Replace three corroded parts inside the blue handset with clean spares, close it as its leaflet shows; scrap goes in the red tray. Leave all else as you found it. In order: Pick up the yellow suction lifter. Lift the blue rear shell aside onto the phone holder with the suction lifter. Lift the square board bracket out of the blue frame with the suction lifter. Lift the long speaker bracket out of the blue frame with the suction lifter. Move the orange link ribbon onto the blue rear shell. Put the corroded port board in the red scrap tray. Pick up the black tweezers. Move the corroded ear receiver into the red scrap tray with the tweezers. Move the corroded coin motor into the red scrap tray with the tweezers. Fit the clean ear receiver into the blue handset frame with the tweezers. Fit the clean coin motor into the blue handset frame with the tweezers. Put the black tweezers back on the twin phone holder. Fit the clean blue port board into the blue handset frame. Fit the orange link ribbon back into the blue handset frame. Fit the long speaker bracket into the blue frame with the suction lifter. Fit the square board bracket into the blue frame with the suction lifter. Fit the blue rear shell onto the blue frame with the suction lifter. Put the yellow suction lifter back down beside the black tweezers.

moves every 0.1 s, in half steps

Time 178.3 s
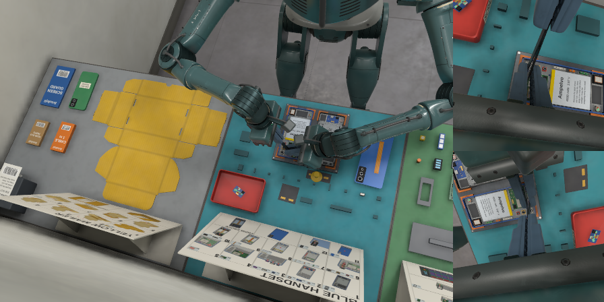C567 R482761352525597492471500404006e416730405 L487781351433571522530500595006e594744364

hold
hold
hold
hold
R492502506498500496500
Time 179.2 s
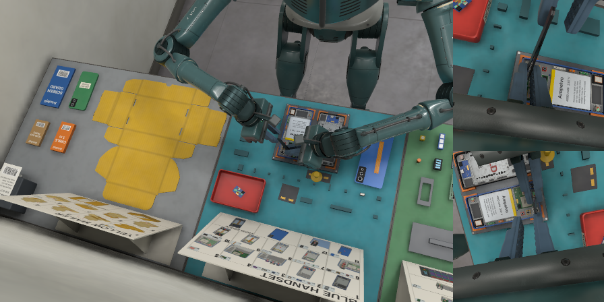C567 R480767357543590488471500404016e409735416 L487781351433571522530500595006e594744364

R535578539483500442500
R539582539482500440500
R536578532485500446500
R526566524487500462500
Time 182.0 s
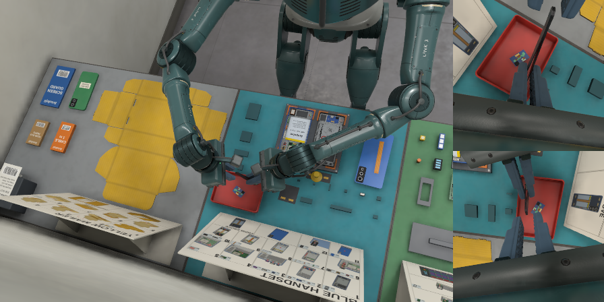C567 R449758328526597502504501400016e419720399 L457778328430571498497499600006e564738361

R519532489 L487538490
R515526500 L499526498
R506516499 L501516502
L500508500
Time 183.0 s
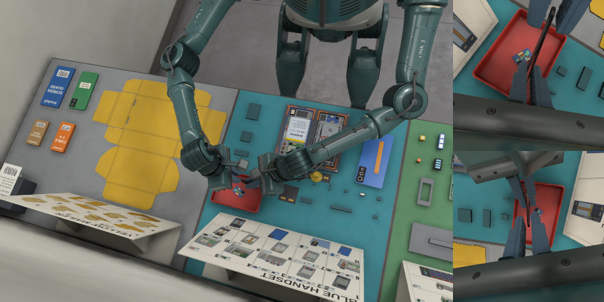C567 R452763327526597502505500400005e421722398 L456783328430571497496500600007e562741362

hold
hold
hold
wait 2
L500500500499500498519
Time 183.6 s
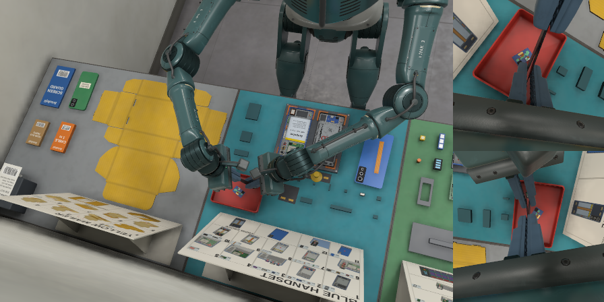C567 R452763327526597502505500400001e421722398 L456783328430571497496500600007e562741362

hold
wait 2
L500500500
hold
R500496500 L500496500
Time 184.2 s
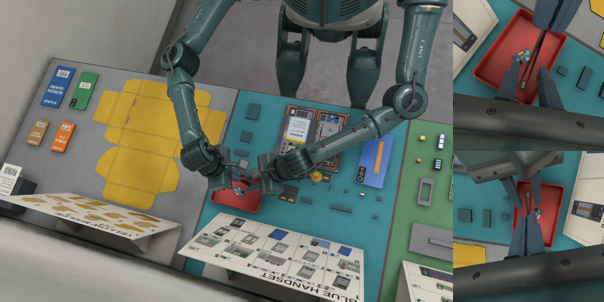C567 R452762327526597502505500400001e421722398 L456783328430572497496500600026e562740362

R500490500 L500490500501500502500
R504478505500502500500 L504478505
R510462513500504500500 L510464513498502501500
R524458529500506500500 L524458529498506501500
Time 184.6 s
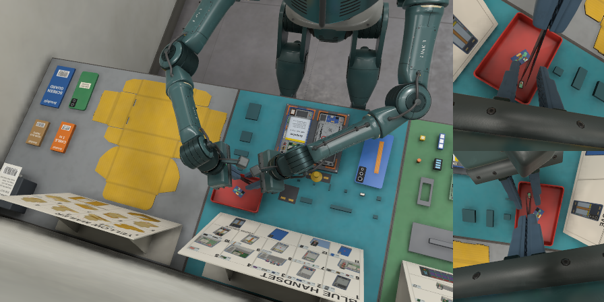C567 R452758328526597501504500400001e420721399 L457779329430571497496500600026e564739361

R542468551500510500500 L540468550500512500500
R556484571500514500500 L556482567502514499500e574502493
R565492583500518500500 L564492581500518500500e582506498
R570496589502518499500 L569498585500520500500e583510505
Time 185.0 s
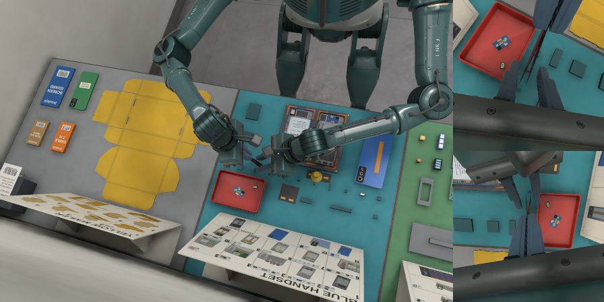C567 R463754341525597498495499400001e414723405 L467774341430571503505500600026e578740360

R574498592502520499500 L572500588502520499500e581510510
R572498593501520497500 L572498588502520499500
R571498591501518497500 L570498589502520499500
R568500584502516499500 L566502584502520499500
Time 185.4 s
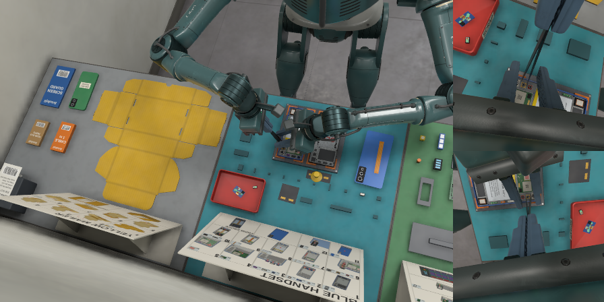C567 R478753360525597494481499402001e411726409 L482774359431571513519500598026e594741362

R563504577502516499500 L561504578500516500500
R553506566502512499500 L553506566500514500500
R545508557502508499500 L545508557502510499500
R536510545502506499500 L535512544502508499500
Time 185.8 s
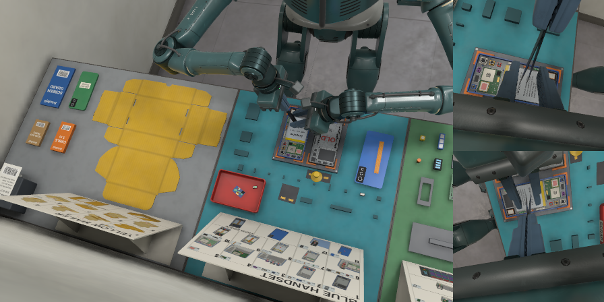C567 R489754374524597492472499404001e412729408 L494774373433571520528500596026e605742366

R529514535 L526516534
R519512522 L519512522
R509508511 L509506511
hold
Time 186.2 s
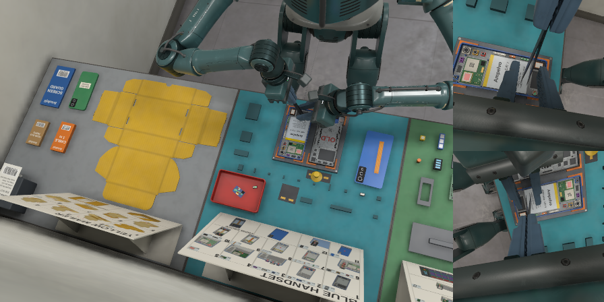C567 R493757379524597492471500404001e414730408 L498777378433571521530500595026e610743369

hold
hold
R508506514 L507508515500500500497
R515512528 L515514528500500500496
R516516530 L516516530
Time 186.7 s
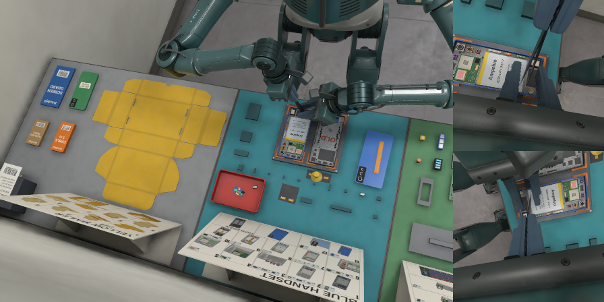C567 R495758382524597493471500404001e414731407 L499778381433571521530500595022e611744370

R510514522 L512514521500500500497
R506514513 L506514513
R502512505 L502512505500500500497
R502506499 L504506500
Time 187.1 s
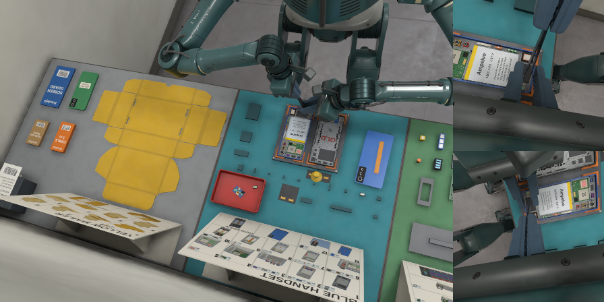C567 R496761385524597492471500404001e415733408 L501781384433571521530500595016e613745372

R504502498 L505502498
L504500498
R502500499
hold
hold
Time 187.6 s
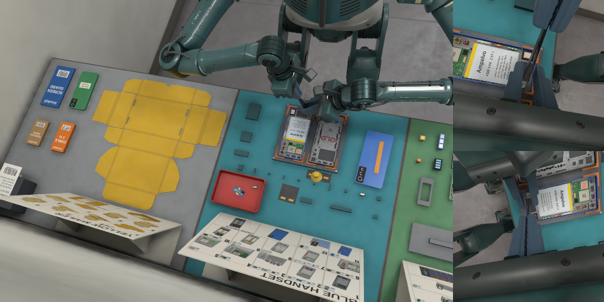C567 R497761385524597492471500404001e415733408 L502781384433571521530500595016e613745372

L500500500500500500497
hold
hold
L500500500500500500497
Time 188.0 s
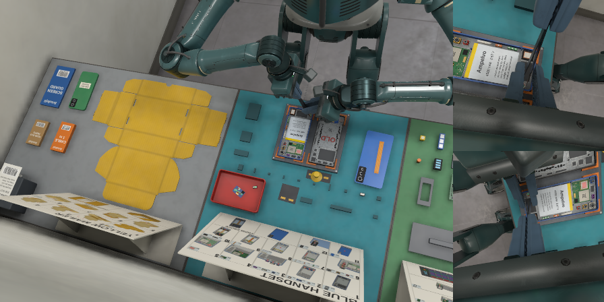C567 R497761385524597492471500404001e415733408 L502781384433571521530500595010e613745372

hold
L500500500500500500497
hold
hold
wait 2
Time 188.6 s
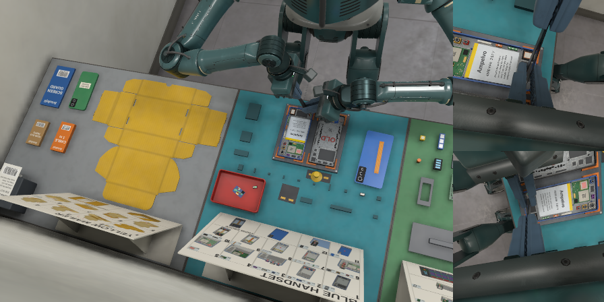C567 R497761385524597492471500404001e415733408 L502781384433571521530500595008e613745372

R500500500500500500515
hold
hold
hold
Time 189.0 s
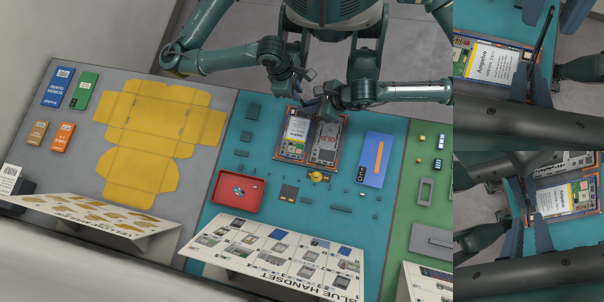C567 R497761385524597492471500404016e415733408 L502781384433571521530500595008e613745372

R492502501498500496500
R476506504496500491500
R468522501495500478500
R476542491491500465500
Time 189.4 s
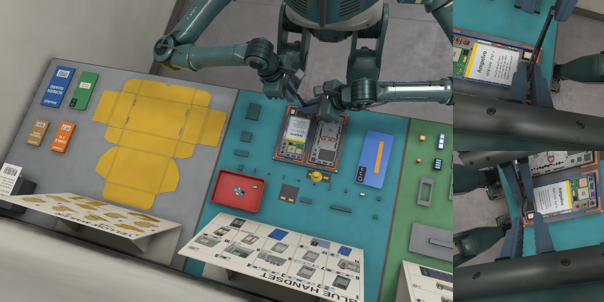C567 R492764385534593490471500404016e409735416 L502781384433571521530500595008e613745372

R489564481487500451500
R500576471483500442500
R503582468480500441500
R503578472483500446500
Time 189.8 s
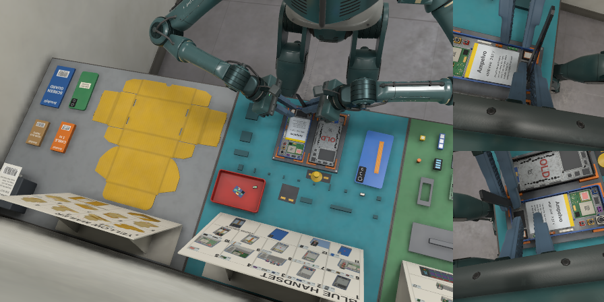C567 R492780379568571481472501404016e401743440 L502781384433571521530500595008e614745372

R501568478487502460500
R500556485491502475500
R501538493494502487500 L500498500
L500494500
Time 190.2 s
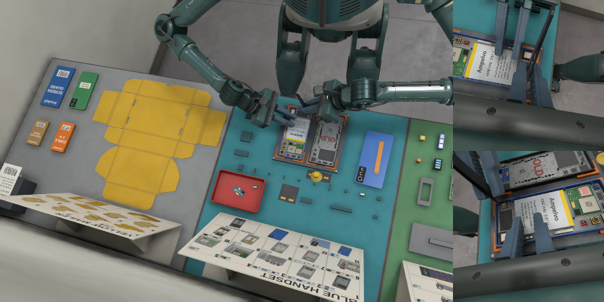C567 R493789377579557476471500404016e403749448 L502781384433571521530500595007e613745372

R500508500 L500488500
L499482498
L497480499
L498488501
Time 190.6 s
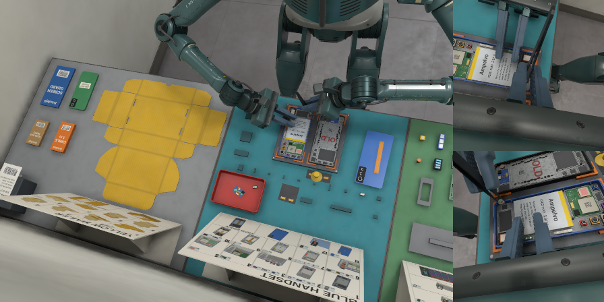C567 R493789376579557476471499404016e403749448 L501778384433571521530500595007e613744371

hold
hold
hold
R486484498503498507500 L489488485500498500500e491490489
R470462487505496511500 L475476469500496500500e478486479
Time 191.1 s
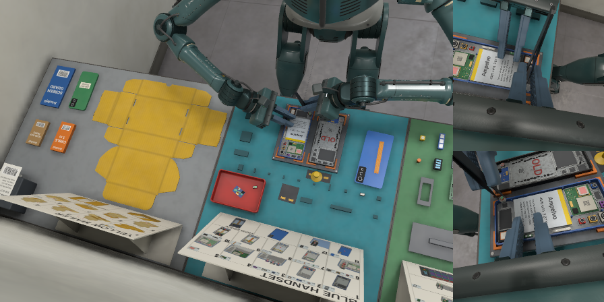C567 R491787376577559477471500404016e402748448 L500776382433571521529500596007e613743370

R453442464504492520500 L460476450500494500500
R440442450507490530500 L451488434500490500500
R432440436506488537500 L443494422500488500500
R430442432506488539500 L443496420500486500500
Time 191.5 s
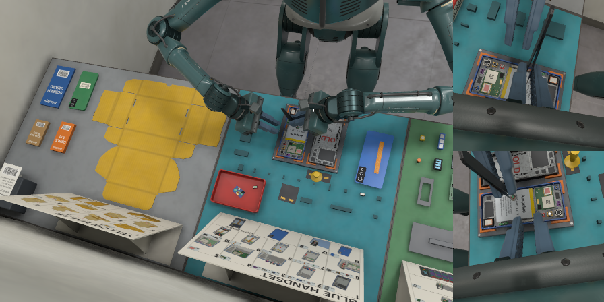C567 R480776367567573484477499403016e401741438 L491774371432571517524499597007e603742365

R431442430506486539500 L440494419500486500500
R431442430508486538500 L441496421500486500500
R430442431506488539500 L442496419498486501500
R430446431506488537500 L443498420498486501500
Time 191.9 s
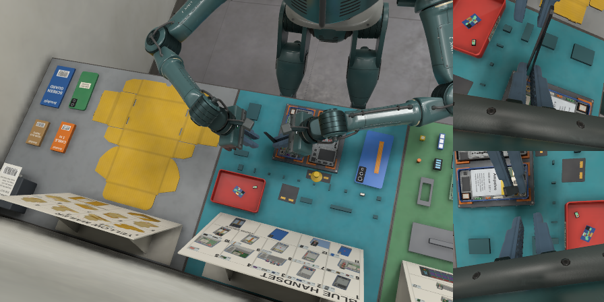C567 R463762351543590494488499401016e404731421 L477773352431571509513500599007e590741362

R433452427504486533500 L439498418498484501500
R439464422504486529500 L438502416500484500500
R447480416503486521500 L438510414500486500500e422484493
R456496412501486513500 L438514414498486501500
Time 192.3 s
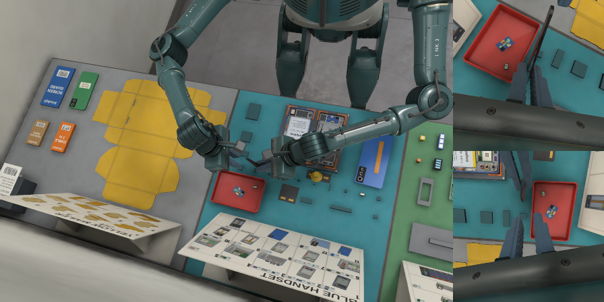C567 R451755335527596500498501400016e413721406 L464774335430571503503499600007e575739360

R468510414500488504500 L439522418497486499500
R480520426498490501500 L449528429499486498500
R501528453498492501500 L468534453
R518532481 L487536480498496501500
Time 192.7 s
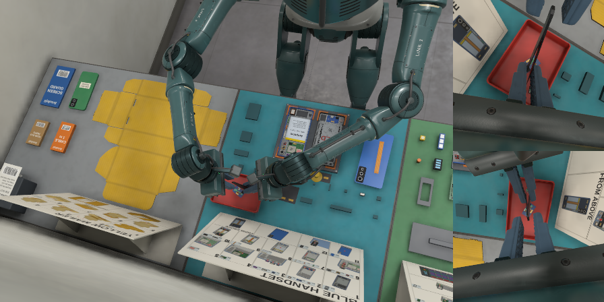C567 R449759322526596503505501400016e424717395 L455780323431572498496499600007e558737362

R518528496 L498530496
R506522499 L500520500
L500510500
L500504500
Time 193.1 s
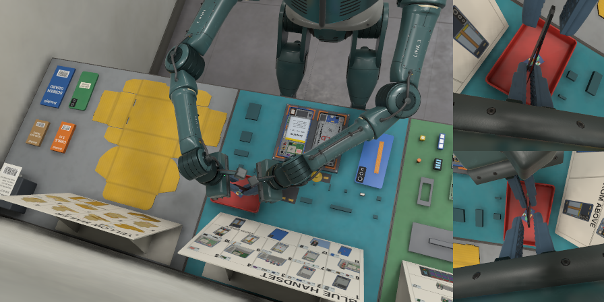C567 R450762322526597502505501400016e425719395 L455783323430572497496500600007e557739363

hold
hold
R500502500500500500484
hold
hold
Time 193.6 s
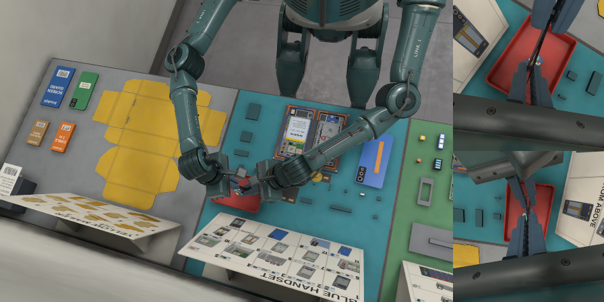C567 R450763322526597502505501400002e425719395 L455783323430572497496500600007e557739363

hold
hold
hold
L500500500500500500518
hold
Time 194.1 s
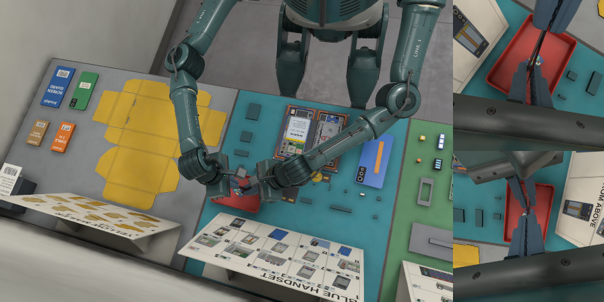C567 R450763322526597502505501400001e425719395 L455783323430572497495500600012e557739363

hold
hold
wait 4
R500496500 L500498500
R500488500 L500490500
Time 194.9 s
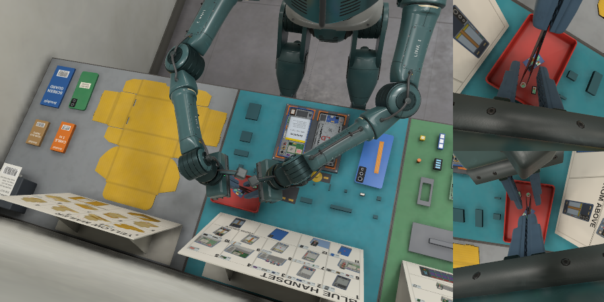C567 R450762322526597502505501400001e425719395 L455783323430572497496500600025e557739363

R506476499 L506476499501500502500
R517462499500502500500 L517462499501502502500
R539460500500506500500 L540462497500506500500
R567470499500510500500 L566470497500510500500
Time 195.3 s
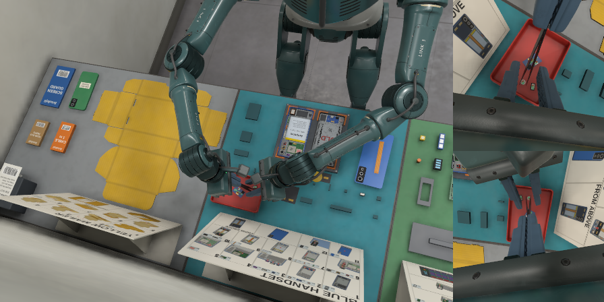C567 R454756322526597501503500400001e426716394 L458777322430571498497500600025e562737361

R591486499500512500500 L590486495500512500500e586502488
R608494498500514500500 L606496497500514500500e595504493
R613498498500516500500 L612500496500516500500e595506502
R616500499500516500500 L615500497503518501500e589506508
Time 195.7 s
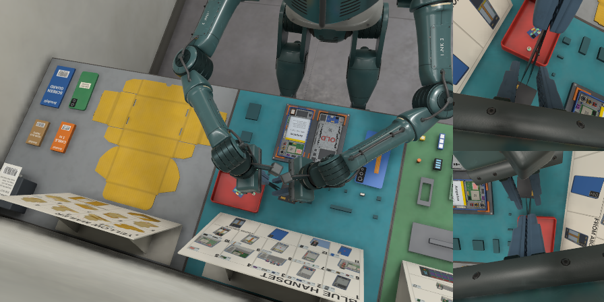C567 R475754321525597499493500400001e433717390 L479775321430571504507500600025e581738359

R616502499500516500500 L617500496502518499500
R617500498500516500500 L617502496500518500500
R615498497499516498500 L615502497500516500500
R611500499499516498500 L612502496500516500500
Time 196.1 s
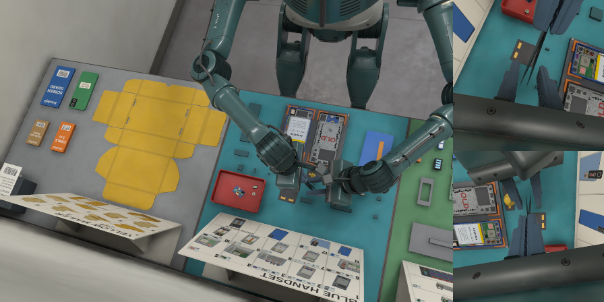C567 R499754321525597496482500402001e446717385 L503775320431571513518500598025e598739362

R603504500500514500500 L606502497500516500500
R596504499500512500500 L595506497502514499500
R582508498500510500500 L582510496502510499500e541492514
R566512497500508500500 L566514497500508500500e534492513
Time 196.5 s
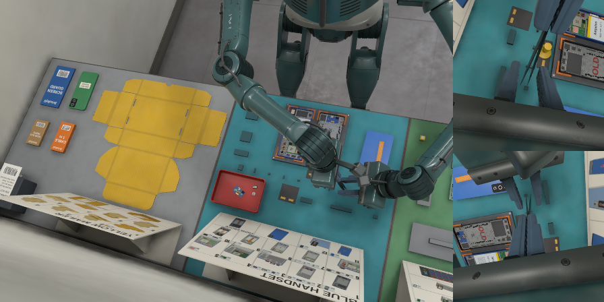C567 R519755320524597494473501404001e460716382 L523776320432571519528500596025e609738366

R551516497 L552516499
R540516497 L541518499
R526516499 L528516499
hold
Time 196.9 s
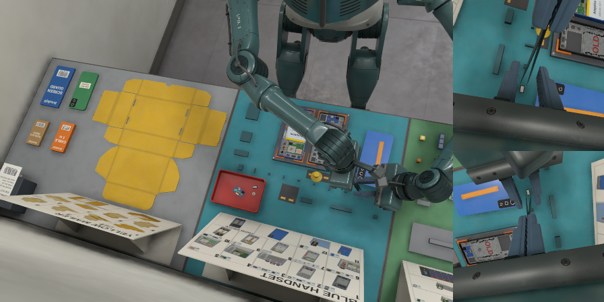C567 R528758320524597493471501404001e468716381 L532779319433571521529500596025e614738368

R503502501
hold
hold
hold
R502510499499500503500 L502508499500500500497
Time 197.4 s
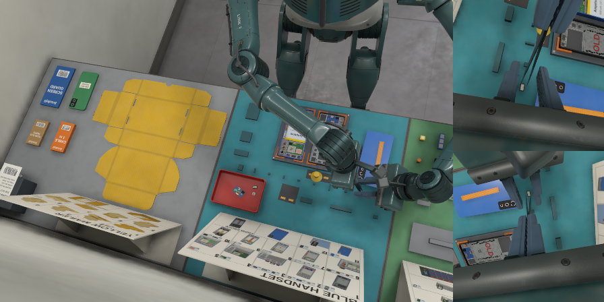C567 R528759320524597493471501404001e468716382 L532779319433571521529500596025e614738368

R502518499500500504500 L504516498500500500496
R504520498 L504518498
R501514497 L502512499500500500497
hold
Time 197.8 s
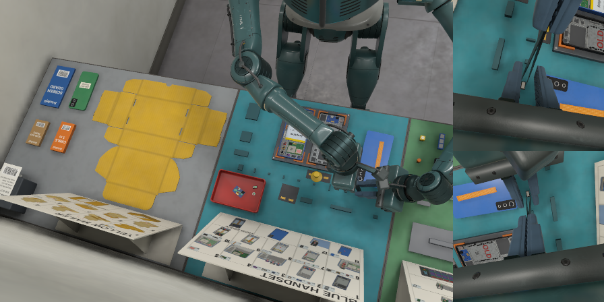C567 R529762320522597493471500404001e470717382 L533782319433571521530500596018e613739369

L500502500500500500497
hold
hold
L500500500500500500497
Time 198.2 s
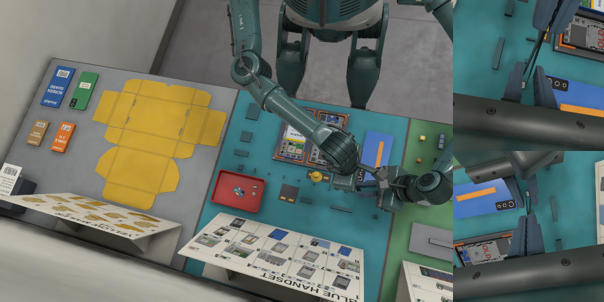C567 R529762320522597493471500404001e470717382 L533783319433571521530500596015e613739369

hold
L500500500500500500497
hold
L500500500500500500497
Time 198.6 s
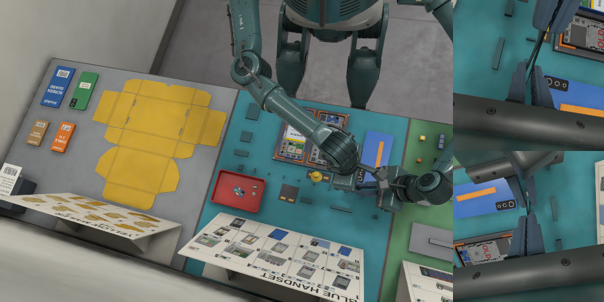C567 R529762320522597493471500404001e470717382 L533783319433571521530500596009e613739369

hold
hold
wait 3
R500500500500500500515
hold
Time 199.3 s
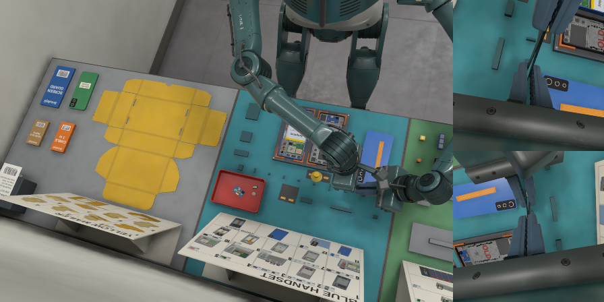C567 R529762320522597493471500404005e470717382 L533783319433571521529500596006e613739369

hold
hold
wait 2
R500498500 L500498500
R500496500499500498500 L500496500
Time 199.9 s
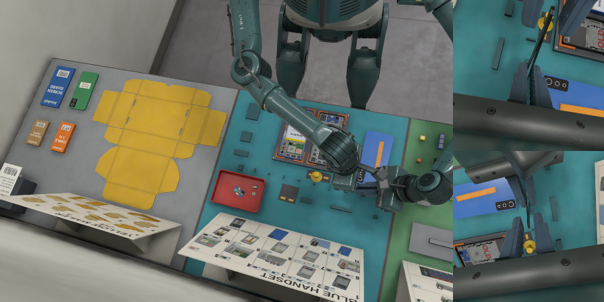C567 R529762320522597493471500404016e470717382 L533783319433571521530500596006e613739369

R500492500 L500494500
R500492500498500496500 L499494498
R496482502 L495484502
R486466508 L486466508
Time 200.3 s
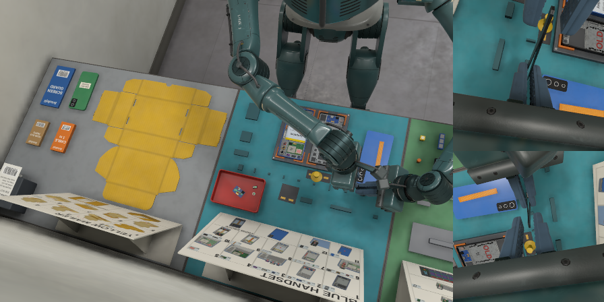C567 R528760320524597492471500404016e468717382 L533781319433571521530500596006e613739369

R470460520 L470460522
R446470537 L448470536
R426484550502500499500 L426484550
R412494559 L412494559e479506492
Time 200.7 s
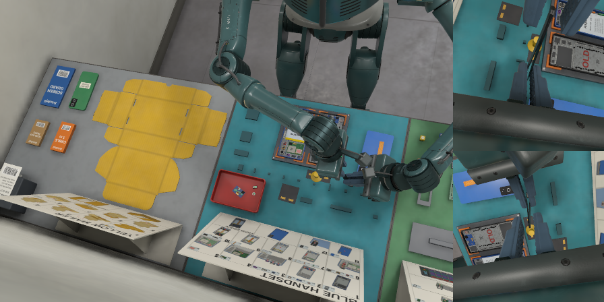C567 R519754327524597492471499404016e453717383 L523774326433571521529500596006e612738368

R408500563 L406500564
R405504567 L406500564
R405508567e402528550 L407506566
R406514564 L408512563
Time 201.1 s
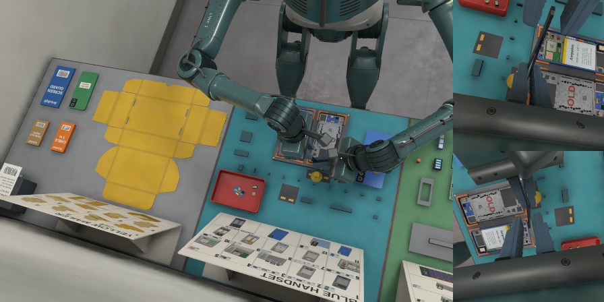C567 R499754340524597492471499404016e431722392 L503775339433571521530500596006e605741366

R416518557501496502500 L414516558
R430518549498488501500 L430516549
R448516536496478502500 L450514535
R469512523495466502500 L470510520
